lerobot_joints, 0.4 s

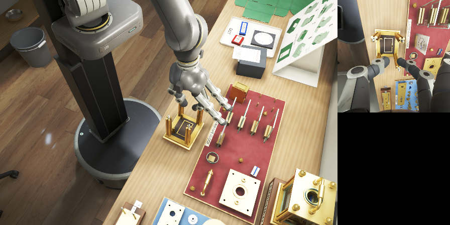R joints 10 18 12 125 -14 36 -19, 510 9 189, 10 2 -99, 97 23 10, 17, tips 0 -22 176, 30 119 162, 0 18 178, -30 123 159. Torso joints 872. Base. Camera 799 -410 885, -38 41 -83, 75 66 -1
{"j1.pos": 10.2, "j2.pos": 18.0, "j3.pos": 11.5, "j4.pos": 125.3, "j5.pos": -13.6, "j6.pos": 36.4, "j7.pos": -18.7, "grip.pos": 11, "thumb_x.pos": 0.0, "thumb_y.pos": -22.0, "thumb_z.pos": 175.9, "index_x.pos": 30.3, "index_y.pos": 119.4, "index_z.pos": 161.6, "middle_x.pos": 0.0, "middle_y.pos": 18.1, "middle_z.pos": 177.9, "ring_x.pos": -30.3, "ring_y.pos": 122.9, "ring_z.pos": 158.7, "t1.pos": 871.7, "forward.pos": 0.0, "left.pos": 0.0, "turn_left.pos": 0.0}

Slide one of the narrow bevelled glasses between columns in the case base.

{"j1.pos": 1.4, "j2.pos": 24.8, "j3.pos": 13.5, "j4.pos": 115.2, "j5.pos": -19.4, "j6.pos": 39.8, "j7.pos": -8.1, "grip.pos": 11, "thumb_x.pos": 0.0, "thumb_y.pos": -21.6, "thumb_z.pos": 176.2, "index_x.pos": 30.3, "index_y.pos": 122.4, "index_z.pos": 158.6, "middle_x.pos": 0.0, "middle_y.pos": 19.3, "middle_z.pos": 178.4, "ring_x.pos": -30.3, "ring_y.pos": 124.7, "ring_z.pos": 157.0, "t1.pos": 871.2, "forward.pos": -0.1, "left.pos": 0.0, "turn_left.pos": 0.0}
